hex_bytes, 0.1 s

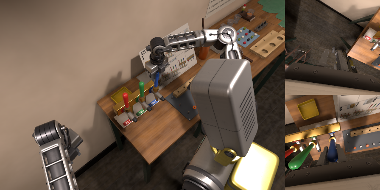R 51 785 650, 0 100 0, 76 0 65, 26. L -266 699 215, 0 100 0, 59 0 81, 26. Base. Camera 1052, -2 82 57, 100 3 0

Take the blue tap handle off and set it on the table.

8008007C6800800800FFD800800800800800800C2F800800800
